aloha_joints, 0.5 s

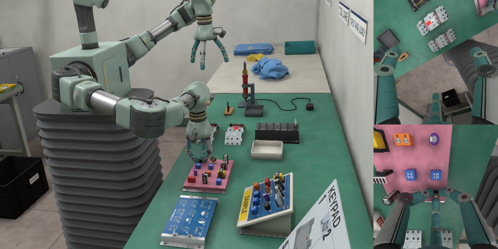R joints 81 29 -91 110 -133 105 78, 443 -92 31, 0 1 -100, -87 49 0, 14, tips 0 -14 147, 13 8 147, -13 8 147. L joints 121 45 -92 110 -107 126 -67, 417 213 311, 0 0 -100, 0 -100 0, 142, tips 0 82 147, 71 -41 147, -71 -41 147. Torso joints 316. Base. Camera 753 -1245 637, -27 89 -37, 96 26 -8
[2.107, 0.780, -1.605, 1.913, -1.865, 2.191, -1.170, 1.00, 0.000, 0.082, 0.147, 0.071, -0.041, 0.147, -0.071, -0.041, 0.147, 1.412, 0.498, -1.595, 1.926, -2.322, 1.839, 1.369, 0.10, 0.000, -0.014, 0.147, 0.013, 0.008, 0.147, -0.013, 0.008, 0.147, 0.316, 0.000, 0.000, 0.000]

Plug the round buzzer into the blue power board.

[2.107, 0.780, -1.605, 1.913, -1.865, 2.191, -1.170, 1.00, 0.000, 0.082, 0.147, 0.071, -0.041, 0.147, -0.071, -0.041, 0.147, 1.428, 0.500, -1.589, 1.933, -2.310, 1.850, 1.366, 0.00, 0.000, -0.012, 0.146, 0.010, 0.006, 0.145, -0.011, 0.006, 0.145, 0.316, 0.000, 0.000, 0.000]
